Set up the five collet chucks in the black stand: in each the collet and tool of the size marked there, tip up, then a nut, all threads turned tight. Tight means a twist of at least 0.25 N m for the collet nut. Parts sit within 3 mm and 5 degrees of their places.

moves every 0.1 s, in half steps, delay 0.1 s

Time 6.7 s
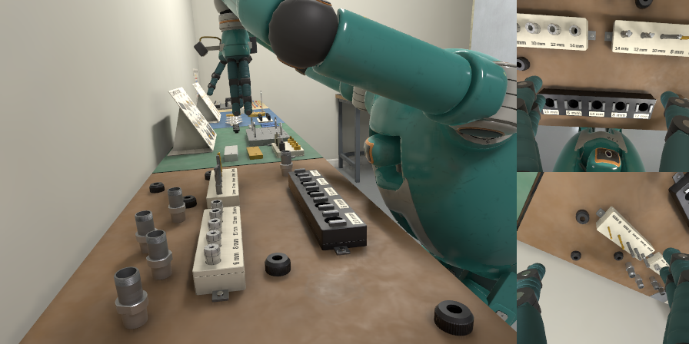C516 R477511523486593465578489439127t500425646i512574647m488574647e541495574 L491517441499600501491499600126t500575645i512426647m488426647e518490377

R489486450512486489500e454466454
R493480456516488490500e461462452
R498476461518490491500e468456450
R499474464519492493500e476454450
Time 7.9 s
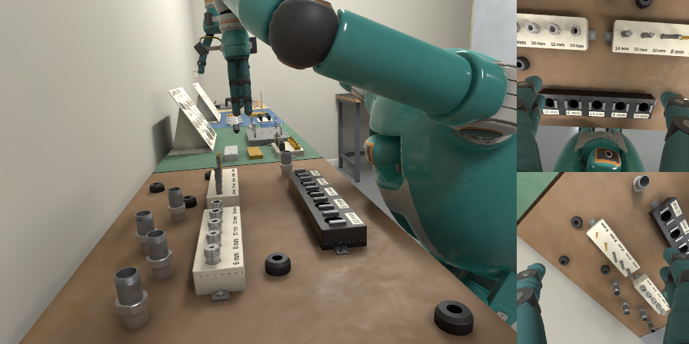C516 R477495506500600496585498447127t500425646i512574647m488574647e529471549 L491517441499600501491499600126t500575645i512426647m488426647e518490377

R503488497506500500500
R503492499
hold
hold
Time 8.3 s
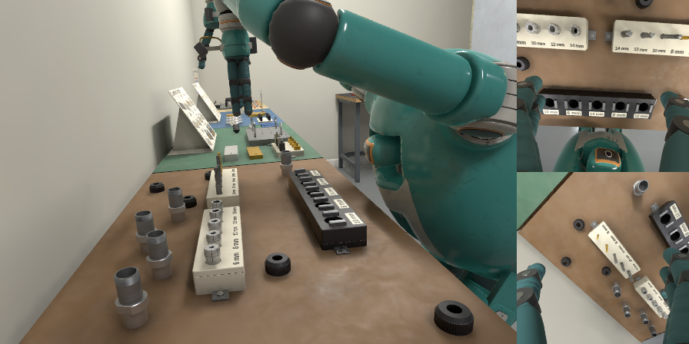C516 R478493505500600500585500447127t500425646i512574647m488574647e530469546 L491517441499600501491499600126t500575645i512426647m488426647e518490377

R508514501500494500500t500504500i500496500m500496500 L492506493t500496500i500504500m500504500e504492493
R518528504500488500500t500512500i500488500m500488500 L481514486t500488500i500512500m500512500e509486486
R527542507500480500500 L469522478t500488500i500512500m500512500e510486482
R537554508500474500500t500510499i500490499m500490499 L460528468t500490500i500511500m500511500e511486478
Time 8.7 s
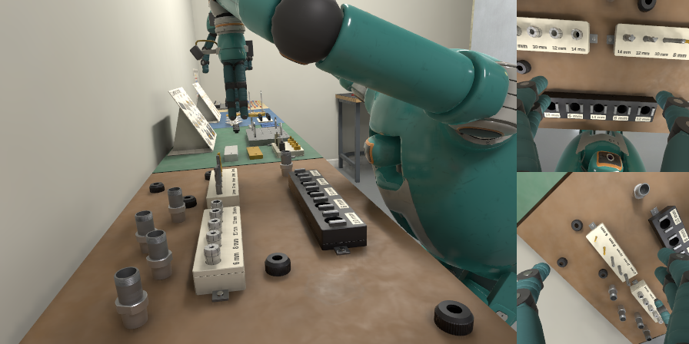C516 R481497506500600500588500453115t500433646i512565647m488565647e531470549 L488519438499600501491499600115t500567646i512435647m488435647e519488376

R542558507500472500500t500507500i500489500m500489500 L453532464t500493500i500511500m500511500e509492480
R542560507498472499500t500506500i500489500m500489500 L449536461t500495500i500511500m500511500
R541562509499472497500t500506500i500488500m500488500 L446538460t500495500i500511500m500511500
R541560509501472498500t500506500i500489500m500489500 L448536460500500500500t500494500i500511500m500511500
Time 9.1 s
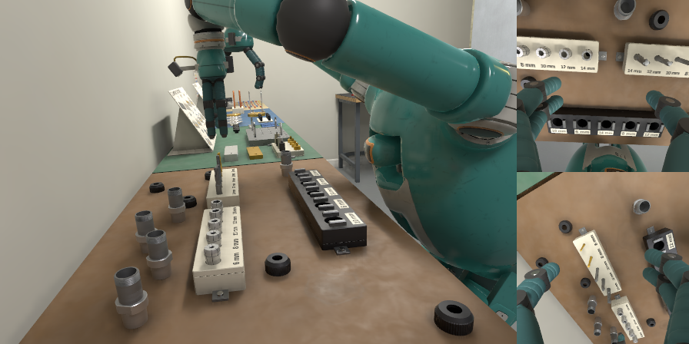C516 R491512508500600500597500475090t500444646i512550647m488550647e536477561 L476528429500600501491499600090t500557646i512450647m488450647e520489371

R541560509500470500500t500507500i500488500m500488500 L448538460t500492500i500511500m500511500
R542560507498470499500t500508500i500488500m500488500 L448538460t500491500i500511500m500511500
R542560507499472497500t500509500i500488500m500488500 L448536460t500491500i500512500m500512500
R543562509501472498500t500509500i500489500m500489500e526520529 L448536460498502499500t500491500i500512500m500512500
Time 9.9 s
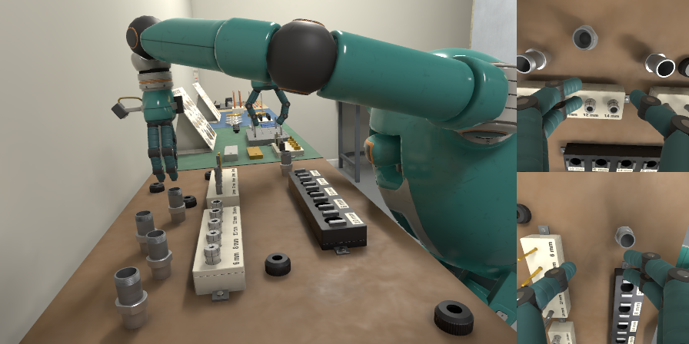C516 R509539511499600500598501519049t500464646i512530647m488530647e547488575 L453544411501600500492500600049t500536646i512470647m488470647e516500373

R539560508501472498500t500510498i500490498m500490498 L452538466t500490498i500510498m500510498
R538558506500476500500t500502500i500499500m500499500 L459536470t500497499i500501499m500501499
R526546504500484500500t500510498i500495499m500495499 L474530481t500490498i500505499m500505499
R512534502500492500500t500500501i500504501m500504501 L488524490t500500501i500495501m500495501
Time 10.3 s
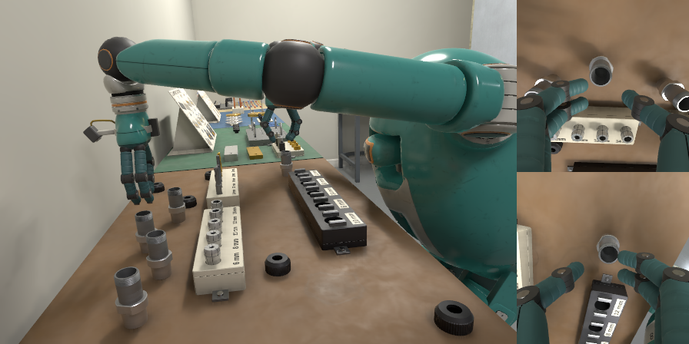C516 R517550513500600500594500535038t500470645i512525646m488525646e551491578 L445551405501600500492500600037t500530645i512475646m488475646e514503378

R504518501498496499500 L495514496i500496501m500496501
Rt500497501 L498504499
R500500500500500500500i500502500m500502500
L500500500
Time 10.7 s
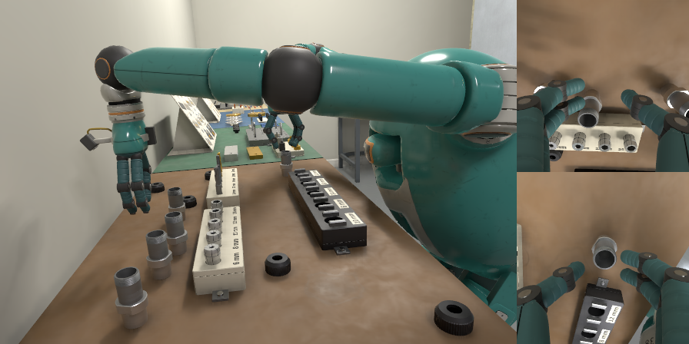C516 R517554513500600500593500538041t500470645i512528647m488528647e551493579 L444554404500600500492500600040t500530646i512472647m488472647e513505378

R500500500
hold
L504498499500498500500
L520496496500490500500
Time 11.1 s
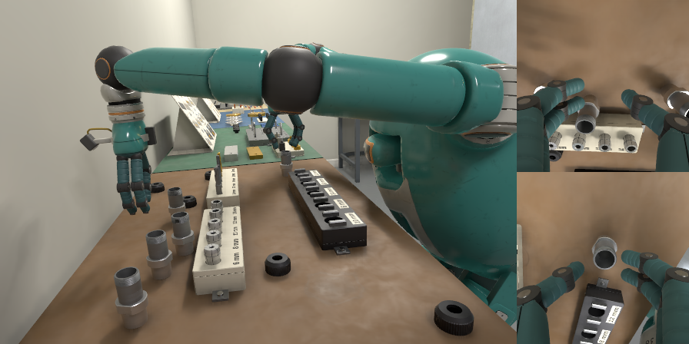C516 R517554513500600500593500538041t500470645i512528646m488528646e551493579 L444554404500600500491500600041t500530646i512472647m488472647e513505378

L539494489500480500500
L558490483500470500500
L567490481500466500500
L557502485500472500500
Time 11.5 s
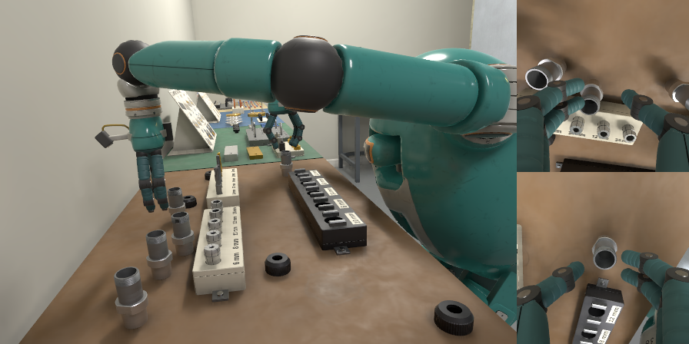C516 R517554513500600500593500538041t500470645i512528646m488528646e551493579 L456552401499600500472500596041t500530646i512472647m488472647e519503362

L541514490501478498500
L520512496501488498500
hold
hold
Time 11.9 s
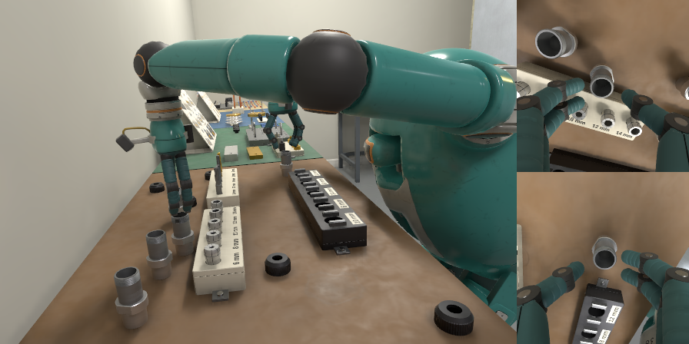C516 R517554513500600500593500538041t500470645i512528646m488528646e551493579 L461554400499600500462500592041t500530646i512472647m488472647e521503356

R502518501 L500516500
R503534499 L500534500t500499500i500501500m500501500
R501538498t500504499i500497499m500497499 L500540500t500495499i500503500m500503500
R498534499t500502500i500498500m500498500 L499534502t500499500i500501500m500501500
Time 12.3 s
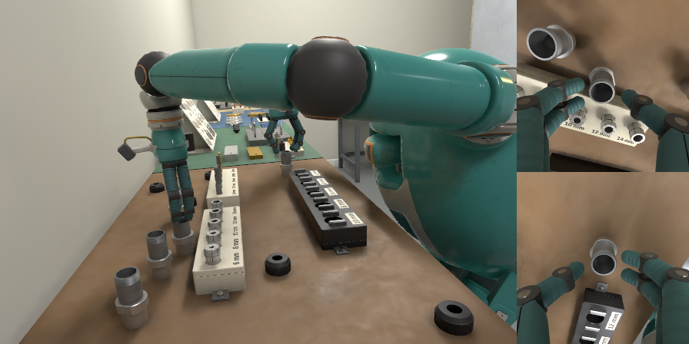C516 R518558513500600500593500538041t500470645i512528646m488528646e551493579 L461558400500600500462500593040t500529646i512472647m488472647e521505356

R500526500t500505499i500496500m500496500 L500526500t500495499i500504499m500504499
R502516501t500502501i500498501m500498501 L500514500t500496500i500504500m500504500
R500508500t500504500i500496500m500496500 L500506500t500495500i500505500m500505500
Rt500504500i500495500m500495500 L500504500t500496500
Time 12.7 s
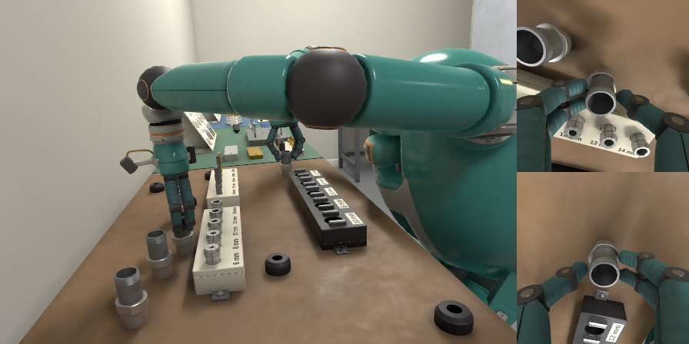C516 R518563513500600500593500538033t500475645i512524647m488524647e550495579 L461563400500600500462500593029t500523645i512477646m488477646e521508355

R500502500t500505500i500495500m500495500 L500504500t500496500i500504500m500504500
Rt500504500i500495500m500495500 Lt500496500i500504500m500504500
R500502500t500499500i500501500m500495500 L500502500t500501500i500501500m500499500
Rt500505499i500496499m500497499 Lt500495498i500503499m500503499
Rt500511496i500492497m500493497 Lt500489496i500507497m500508497
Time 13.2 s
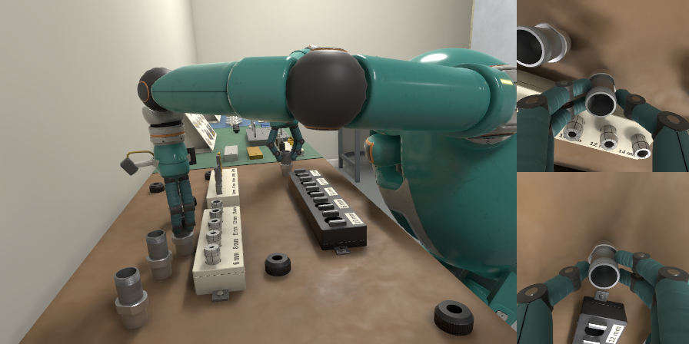C516 R518564513500600500593500538025t500479645i512521647m488520647e550495579 L461564400500600500462500593024t500521645i512480646m488479646e521508355

Lt500485494i500511496m500511496
R500496500 L500498500t500486495
R500480500500498500500t500510497i500492498m500492498 L500480500
R500462494500490500500t500511497i500491498 L502458501m500510497
R505452477500462500500t500512496i500490497m500490497e490478486 L508430502500502500500
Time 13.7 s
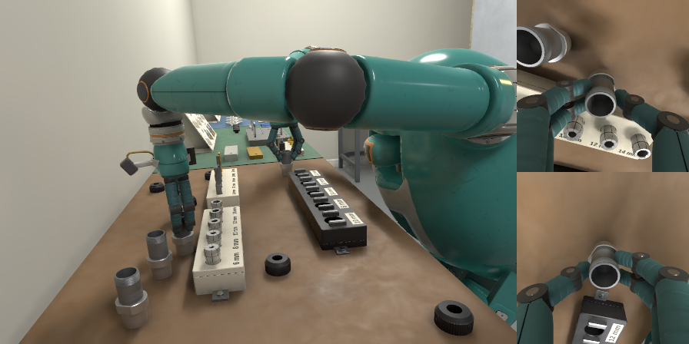C516 R517561513500600500592500539023t500480645i512520646m488520646e550494579 L461561400500600500462500593022t500519645i512480646m488480646e521506355

R511450459500434500500t500514495i500489497m500489497 L521416507500504500500e511456499
R513458452500420500500t500514494i500488496m500488496 L548426513500512500500e517458485
R513470445500412500500 L575446522500518500500e526468472
R513478445500412500500m500489496 L590474527500522500500e528480465
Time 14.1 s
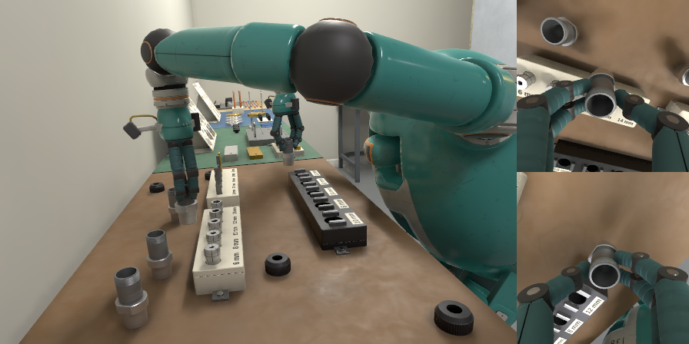C516 R519553505500600500567500574023t500480645i512520647m488519647e545489575 L467547402500600500467500594022t500519645i512480646m488480646e523500354

R513480445500412500500 L593490530500524500500e525488468
R513482445498410499500 L597498531501524498500e521492473
R513486445498410499500 L600502530501524498500e518496476
R513490447500412500500 L598504529501524498500e516492482
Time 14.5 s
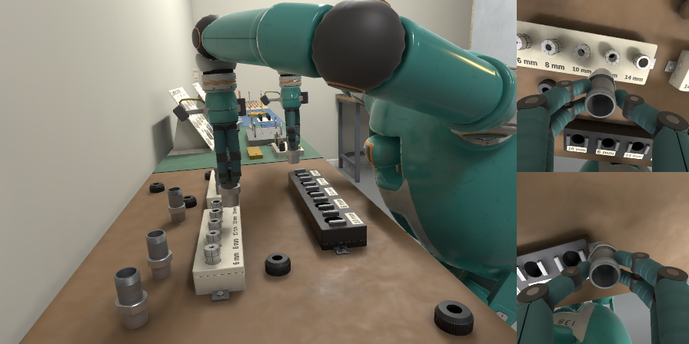C516 R523548492500600500497500600023t500480645i512520647m488519647e534483564 L490544409499600499486500599022t500519645i512480646m488480646e530496346

R513498447500414500500 L597506531501524498500
R512506456501428498500 L597506531501524498500
R508512467500446500500 L597504531501524498500
R505510483498470499500 L597506531501524498500
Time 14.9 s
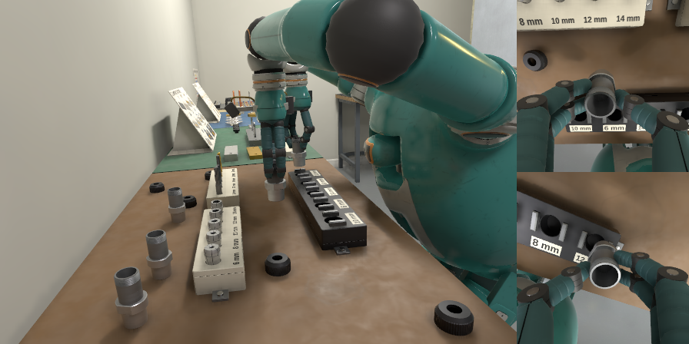C516 R525549482500600500446500584023t500480645i512520647m488519647e527483556 L509546415499600499502501600022t500519645i512480646m488480646e532495344

R503502497498490499500 L592508529501524498500e496486511
L569512522501518498500
L546516515501510498500
L521510507501506498500
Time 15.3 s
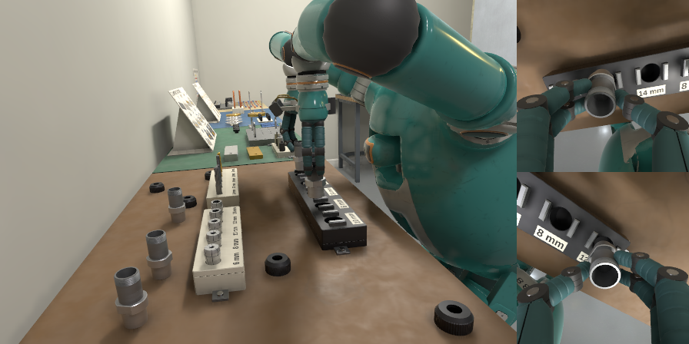C516 R526550480500600500434500575023t500480645i512520647m488519647e525484554 L529549421499600499519501598022t500519645i512480646m488480646e530493347

L506502502
hold
hold
R501506498501498503500 L499506502500496500500
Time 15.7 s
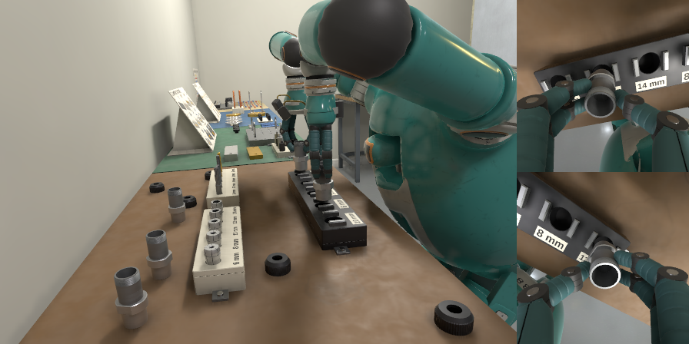C516 R526550480500600500435500576023t500480645i512520647m488519647e525484554 L530550422500600500521500598022t500519645i512480646m488480646e530494347

R503516497503496505500 L499516502500494500500
R503522497 L500524500
R501524498 L500526500
R500524500 L500524500
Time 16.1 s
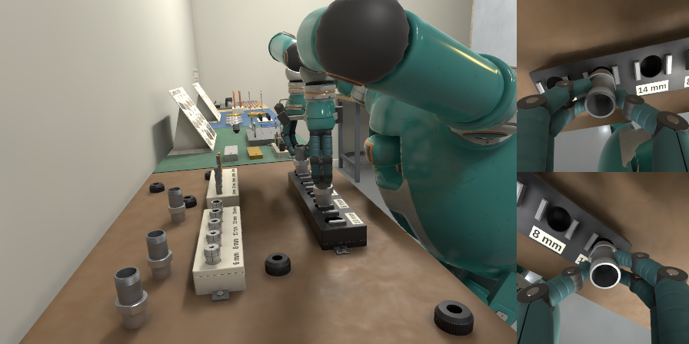C516 R526554479498600501433498574023t500480645i512520647m488519647e523485553 L530554422500600500518500598022t500519645i512480646m488480646e529495348

R502522501 L500522500
R502516501 L500518500
R500510500 L500512500
R500504500
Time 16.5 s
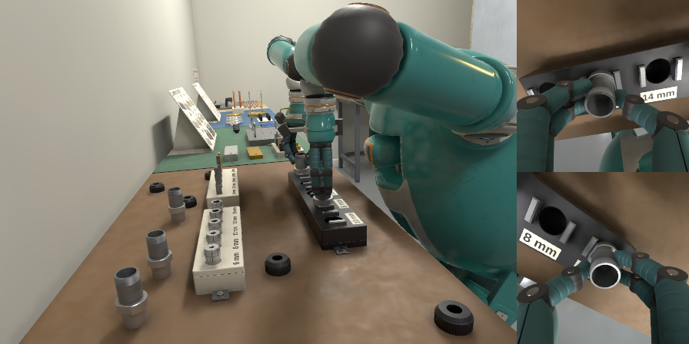C516 R526559480498600501433498575023t500480645i512520647m488519647e521487552 L530560422500600500519500598022t500519645i512480646m488480646e528499348

hold
hold
L500500500t500490497i500508498m500508498
R500500500t500510496i500491497m500491497 L500498500t500497499i500503499m500503499
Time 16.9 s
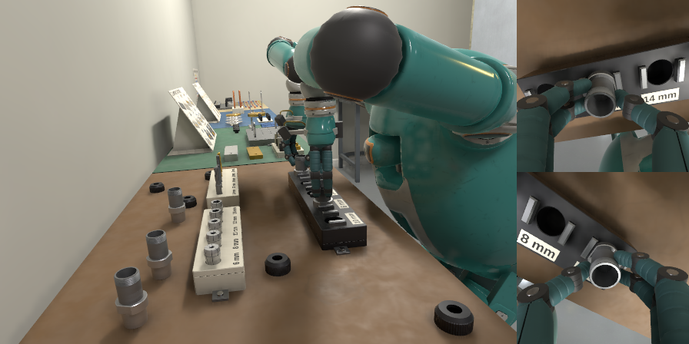C516 R526560479498600501433498575023t500480645i512520647m488519647e521488552 L530560422500600500519500598022t500519645i512480646m488480646e528499348

Rt500504499i500497499m500497499 L500494500t500501500i500499500m500499500
R500496500t500499500i500501500m500501500 L500490500t500502500i500498500m500498500
R500494500t500498500i500502500m500502500 L500478500t500503500i500497500m500497500
R500490500t500497500i500503500m500503500 L499466497t500504500i500496500m500496500
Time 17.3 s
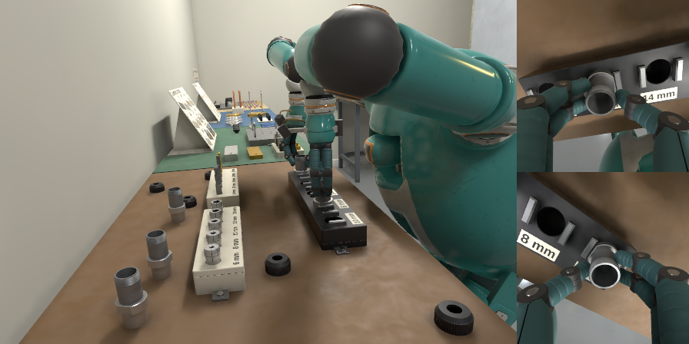C516 R526559479498600501433498575027t500478645i512521647m488521647e521488552 L530558422500600500519500598027t500522645i512478646m488478646e528498348

R500476500t500496500i500504500m500504500e510482501 L489454488t500507500i500495500m500494500e521474488
R497462495500498500500t500493500i500506500m500507500 L474452475i500495500
R482458471500488500500t500495500i500505500 L451466455
R463462446500480500500 L432486436
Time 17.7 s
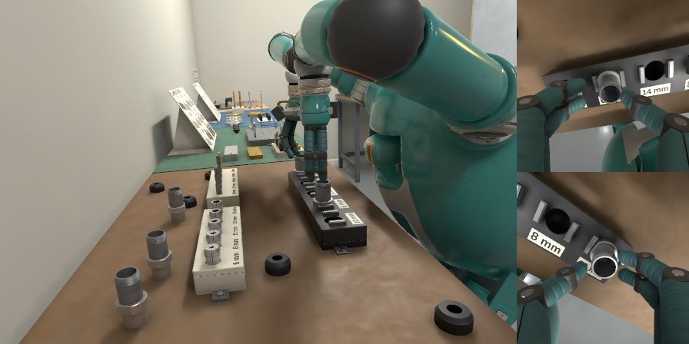C516 R524552477498600500430498572039t500472645i512527647m488527647e522484550 L524548416500600500519500598039t500529645i512472646m488472646e533495342

R446480424503474499500t500499500 L422500427
R439498414503468499500e453504416 L421504427
R438506411500466500500e459508411 L422504427500500500500
R438506411499468502500 L422502427
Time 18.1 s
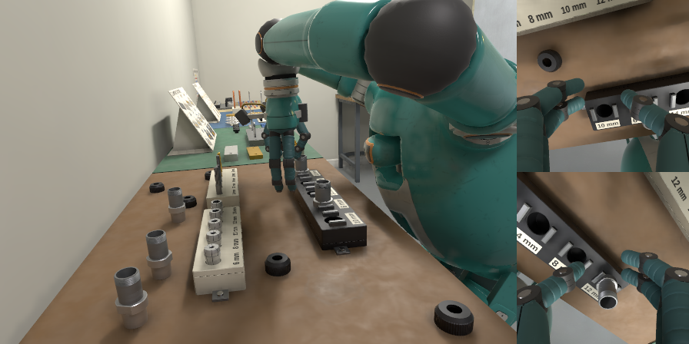C516 R514550461499600501418499557041t500471645i512528647m488528647e515484537 L509548402501600500519500598040t500529645i512472646m488472646e539498335

R438508411499468502500 L422502429e516506484
R436508410498468499500 L422504429
R436508410498468499500 L422504429
R438508411499468502500t500503500i500496500m500496500 L424506430
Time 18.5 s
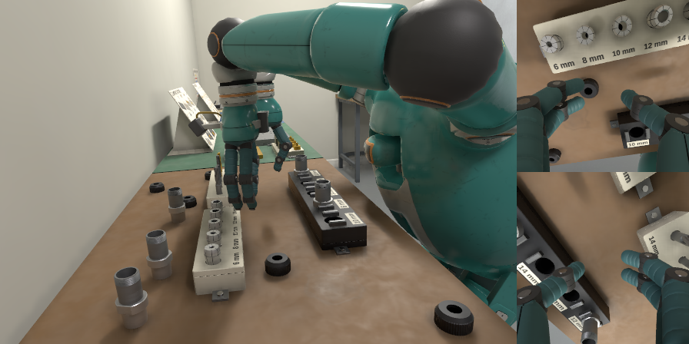C516 R500551441500600501406500535041t500471645i512528647m488529647e508488517 L492549386501600500519500598040t500529645i512472646m488472646e542500332

R438506411499466502500t500504499i500497499m500497499 L424504430
R437506413499466502500t500503500i500497500m500497500 L422502429
R437508413499468502500t500505499i500496499m500496499 L422504429
R439512415499470502500t500499500i500500501m500500501 L422506429499498502500
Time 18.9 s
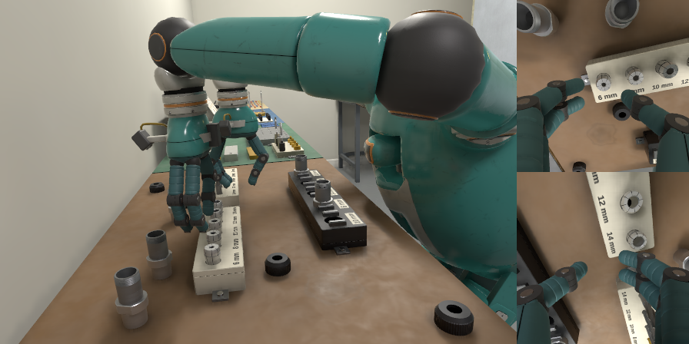C516 R485553419500600501400500508033t500475645i512524646m488525646e507496490 L473550368501600500519500598040t500529645i512472646m488472646e538504334

R454518435499476502500t500499500i500500501m500499500 L422506429
R469520459499484502500t500499501i500501500 L426508435499500502500
R483512480 L444514453
L463518471
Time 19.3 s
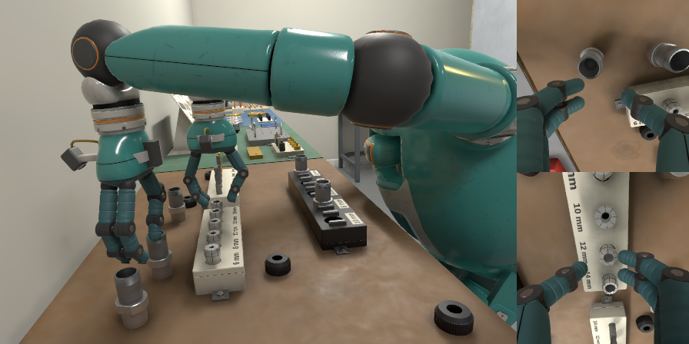C516 R478556409500600501400500495033t500474645i512525647m488524647e510501476 L459552354501600501518499598040t500529645i512472646m488472646e532506340

R500500500 L481512486
L495504496
hold
hold
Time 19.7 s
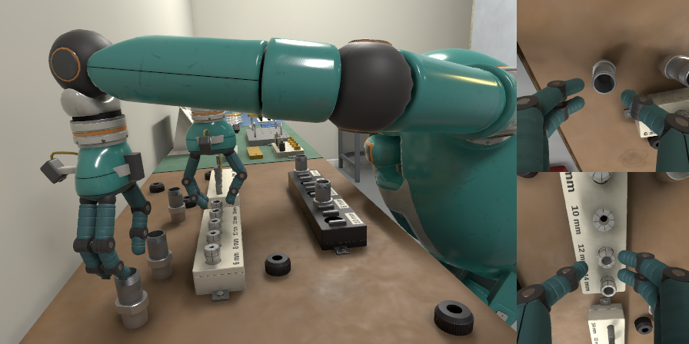C516 R478557409499600500400499495033t500475646i512525646m488524646e510502475 L455554351500600500518500598040t500529645i512472646m488472646e529507343

R497510503
R495518503t500501500
R495522503t500505499i500497500m500497500
R498520499t500501500i500498500m500498500
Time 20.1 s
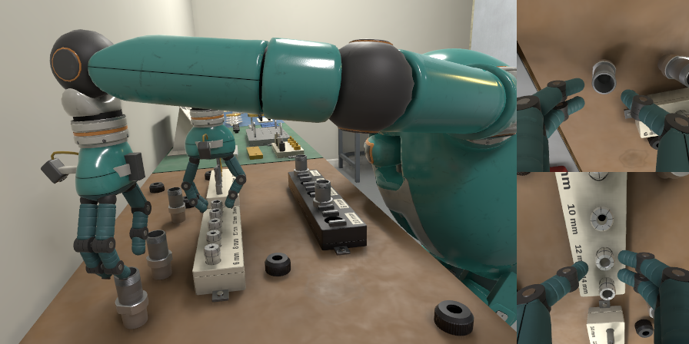C516 R477559409499600500400500495032t500475646i512525646m488524646e510503476 L455554351500600500518500598040t500529645i512472646m488472646e529507343

R500518500t500505498i500497499m500497499
R500512500t500504500i500497500m500496500
R500506500i500496500m500496500
R500504500t500503501m500496501
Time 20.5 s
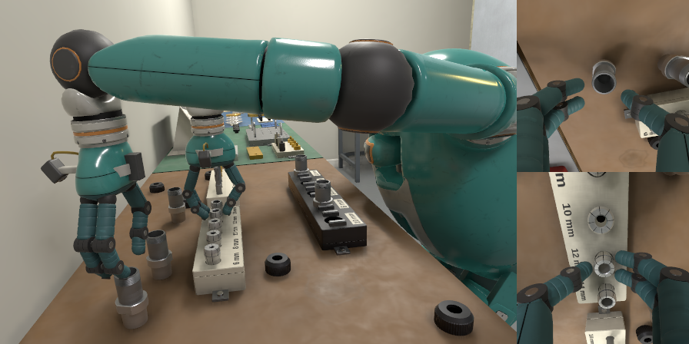C516 R477563409499600500400499495023t500481645i512521646m488519646e509505476 L455554351500600500518500598040t500529645i512472646m488472646e529507343

Rt500504500i500496500m500496500
R500502500t500499500i500496500m500495500
Rt500499500i500496500m500499500
Rt500504499i500499500m500498499
Rt500511497i500497499m500494498
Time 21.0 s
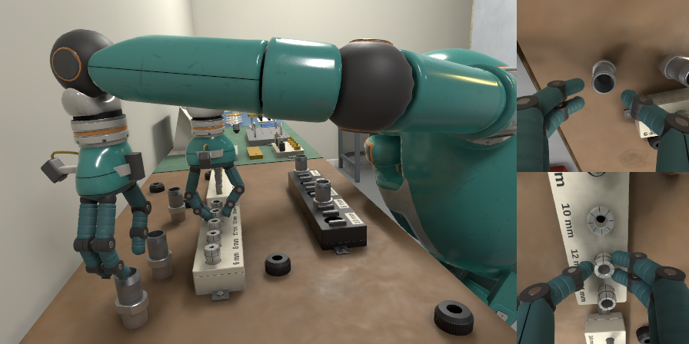C516 R477563409499600500400499495020t500480646i512517646m488517647e509505476 L455554351500600500518500598040t500529645i512472646m488472646e529507343

Rt500515494i500493497m500491496
R500498500t500511496i500494497m500492497 L497502501
R500482500i500492497m500491497 L494516505
R501462503 L491530508
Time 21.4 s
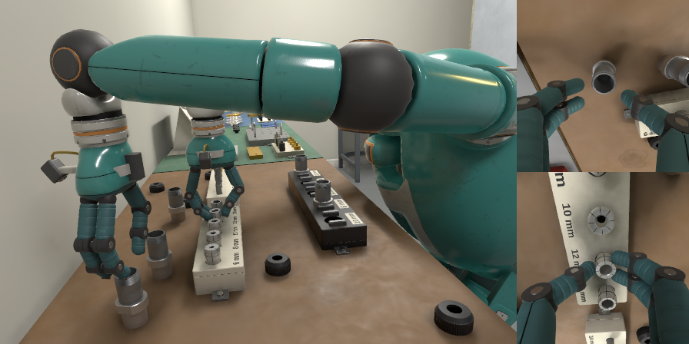C516 R477563409499600500400499495016t500484645i512517646m488517646e509505476 L455554352500600500518500598040t500529645i512472646m488472646e529507343

R508448513 L494536505t500496500i500503500m500503500
R518446529t500510496 L497536501t500498500i500502500m500502500
R536462553498500499500t500512495i500491497m500489496e485460575 L499526502t500495499i500504499m500504499e499510497
R552482573t500513495i500490497m500488496e481464601 L499516502t500498500i500502500m500502500e505498497
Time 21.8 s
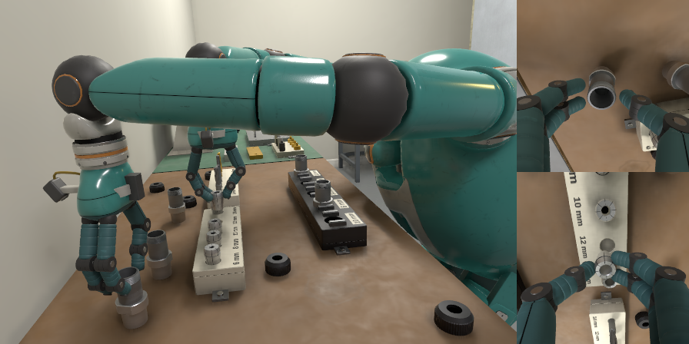C516 R480552414499600500400499495016t500484645i512517646m488517646e508497486 L454562352500600500518500598036t500527645i512474646m488474646e528511344

R557490583501500498500t500514495 Lt500496501i500504501m500504501e503496499
R559490586 L500502500t500497501
R559492584t500514494i500490496 Lt500496500i500504500m500504500
R558490581 L500502500t500495500i500506500m500506500
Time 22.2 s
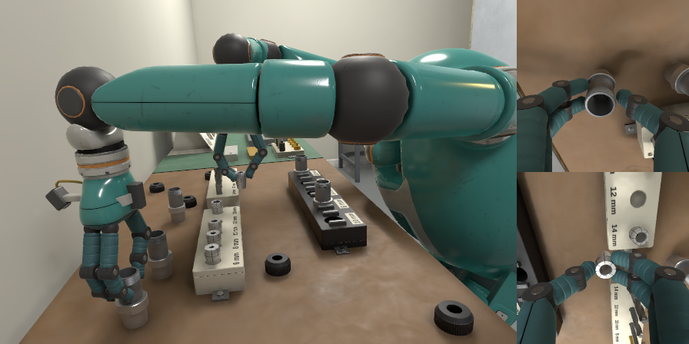C516 R492550432499600500400499495016t500484645i512517646m488516646e506492508 L454564353500600500518500598028t500523646i512477647m488477647e528511343

R557490583 Lt500495500m500506500
R557490585 Lt500497499i500502499m500502499
R557490583e521488584 L500502500t500492497i500506498m500506498
R557492583e528486582 Lt500486494i500510496m500511496
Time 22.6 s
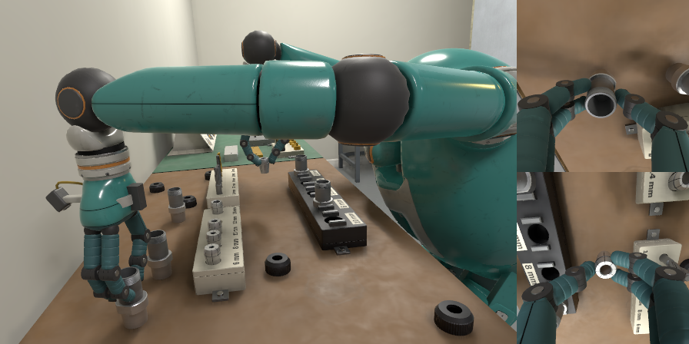C516 R503547448499600500400499495016t500484645i512517646m488516646e508489523 L454564353500600500518500598025t500521646i512479647m488479647e528511343

R559490584e533488586 Lt500485494i500512496m500512496
R558488581499500497500e539492584 Lt500485494i500512496m500513496
R556488581e545492582
R553494578501500496500e547496571 Lt500490497i500508498m500509498
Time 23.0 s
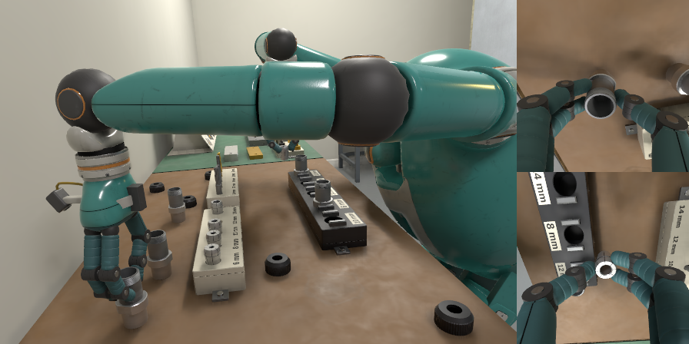C516 R518545469499600499400499494015t500484645i512517646m488516646e518486546 L454564353500600500518500598023t500520645i512480646m488479647e528511343

R541504557 Lm500509497
R525512535
R510510516
hold
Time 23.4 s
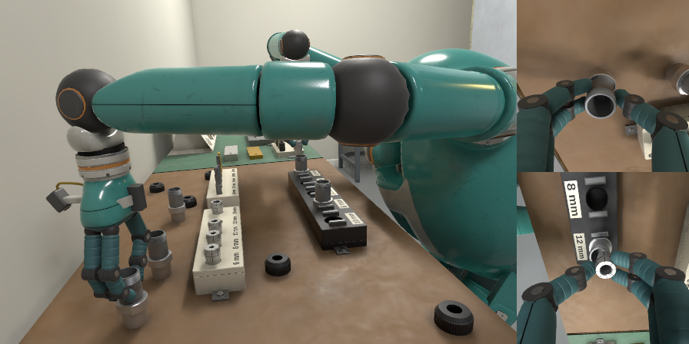C516 R525546480500600499400500495015t500484645i512517646m488516646e523487555 L454564353500600500518500598023t500520645i512480647m488479647e528511343

R500500500
hold
R502500501
R504504499
R507508498
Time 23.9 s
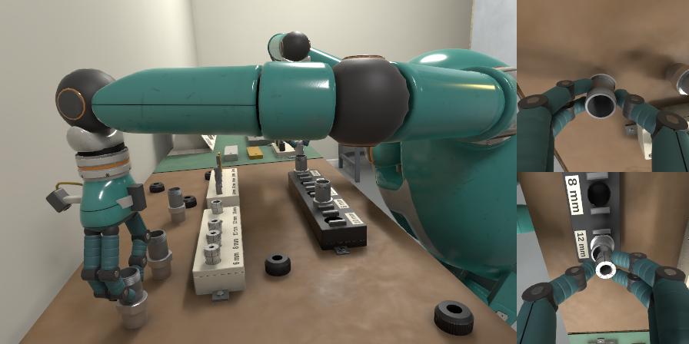C516 R526547480500600500400500494015t500484645i512517646m488516646e523487555 L454564353500600500518500598023t500520645i512480647m488479647e528511343

R505516497
R503520499
R500520500
R500516500
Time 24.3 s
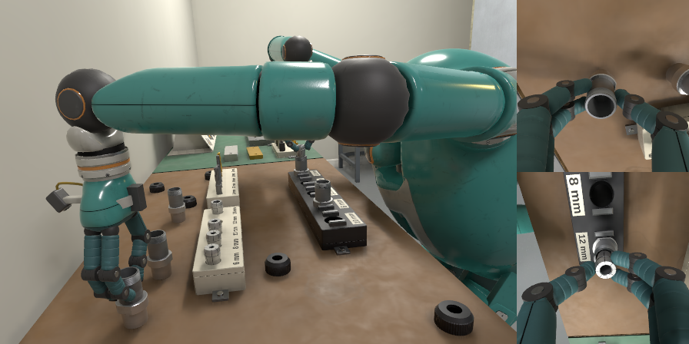C516 R526550480500600500400500494015t500484645i512517646m488516646e522489554 L454564353500600500518500598023t500520645i512480647m488479647e528511343

R500512500
R500510500
hold
hold
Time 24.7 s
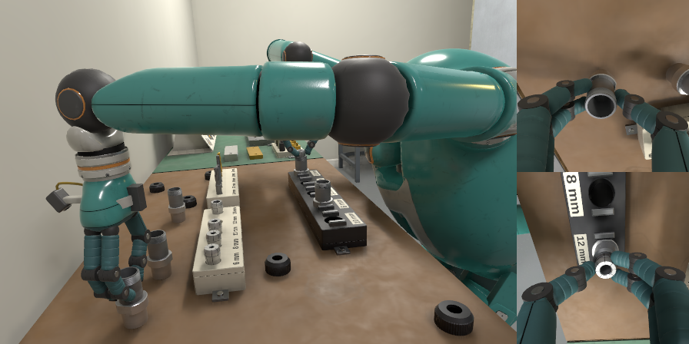C516 R526553480500600500400500495015t500484645i512517646m488516646e521490554 L454564353500600500518500598023t500520646i512480647m488479647e528511343

Rt500510496i500492497m500491497 L502480501
R500500500t500504499i500497499m500497499 L506458506
R502498501t500499500i500501500m500501500 L519440525500498500500t500488495
R500494500 L538434546500494500500t500486495i500509497m500511497
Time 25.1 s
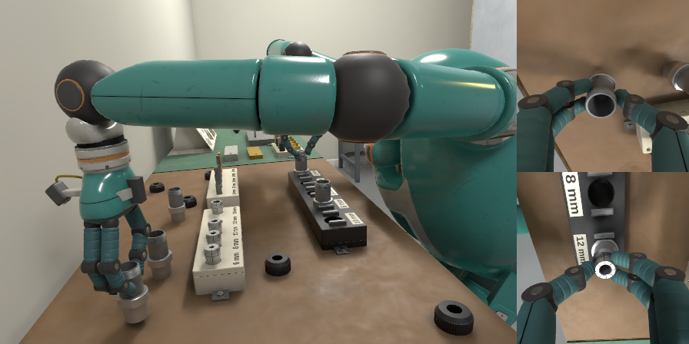C516 R526553480500600500400500495016t500483645i512517646m488516646e521490554 L454560353500600500518500598023t500520646i512480647m488479647e528509343

R491484495500502500500t500499499i500502500m500502500 L552438561500492500500t500485494i500510496m500512496
R476474488500504500500t500498500i500503500m500503500 L560448569500492500500t500485494i500511496
R450474474500506500500t500491500i500509500m500508500e487490475 L562462574500492500500m500513496
R423480459500510500500t500488500i500509500m500510500e473496458 L566472577501492498500
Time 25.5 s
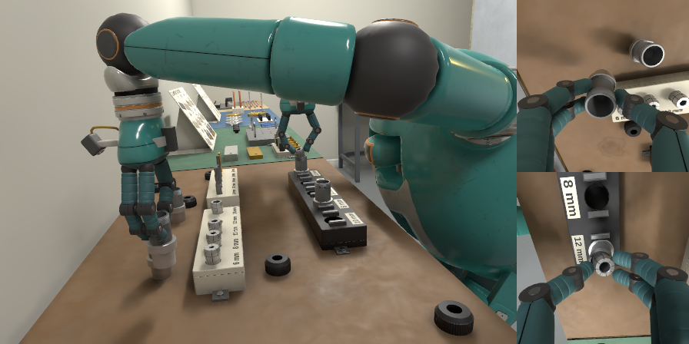C516 R523549478501600500400500497024t500479646i512520646m488519646e520488551 L467546368499600500512500599022t500520645i512481646m488479647e535502338

R411490451499512502500t500490499e468502450 L566484577503492499500
R409496448499514502500t500496500e466506443 L566494577503492499500
R409496450501514503500e467506439 L569498581501492498500
R409498450501512503500t500501500e471506440 L568498583500492500500
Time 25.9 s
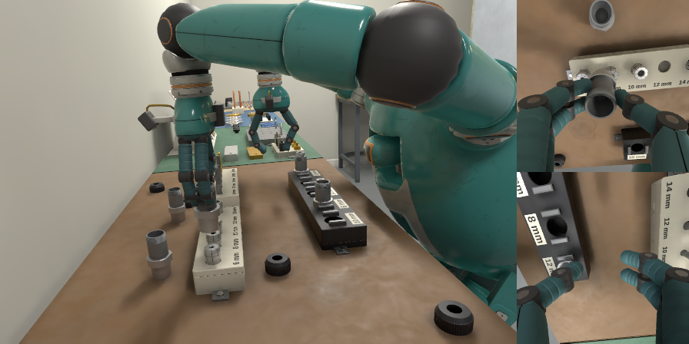C516 R506546468501600500400501505042t500469645i512528646m488528646e515489542 L479544383500600500507500600022t500520645i512481646m488479647e537500337

R407500449499512502500t500501500e472510437 L568500583500492500500
R409498450499512502500e475510433 L568502578501492498500
R409500450499514502500e476510423 L568502578503490499500
R408504448499514502500e481514422 L567504580503490499500
